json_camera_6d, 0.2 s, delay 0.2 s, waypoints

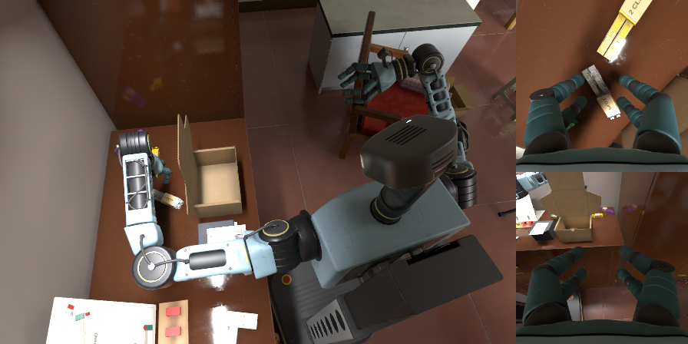R 259 -246 933, -91 27 31, -8 -85 52, 46, tips 19 -31 131, 19 31 131, -19 31 131, -19 -31 131. L -327 30 992, -10 44 89, 79 -51 34, 46, tips 19 31 131, 19 -31 131, -19 -31 131, -19 31 131. Base. Camera 944, 0 -50 -86
{"right": {"position": [0.259, -0.246, 0.933], "rotation": [-0.408, -0.445, -0.797, -0.075, -0.854, 0.515], "gripper": 0.046, "thumb": [0.019, -0.031, 0.131], "index": [0.019, 0.031, 0.131], "middle": [-0.019, 0.031, 0.131], "ring": [-0.019, -0.031, 0.131]}, "left": {"position": [-0.327, 0.030, 0.992], "rotation": [-0.609, -0.735, 0.299, 0.788, -0.515, 0.339], "gripper": 0.046, "thumb": [0.019, 0.031, 0.131], "index": [0.019, -0.031, 0.131], "middle": [-0.019, -0.031, 0.131], "ring": [-0.019, 0.031, 0.131]}, "base": [0.000, 0.000, 0.000]}

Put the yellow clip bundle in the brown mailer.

{"right": {"position": [0.260, -0.246, 0.933], "rotation": [-0.407, -0.446, -0.797, -0.076, -0.854, 0.515], "gripper": 0.047, "thumb": [0.019, -0.031, 0.131], "index": [0.019, 0.032, 0.131], "middle": [-0.019, 0.032, 0.131], "ring": [-0.019, -0.032, 0.131]}, "left": {"position": [-0.342, 0.012, 1.002], "rotation": [-0.314, -0.877, 0.365, 0.945, -0.250, 0.212], "gripper": 0.046, "thumb": [0.019, 0.032, 0.131], "index": [0.019, -0.032, 0.132], "middle": [-0.019, -0.032, 0.132], "ring": [-0.019, 0.032, 0.132]}, "base": [0.000, 0.000, 0.000]}
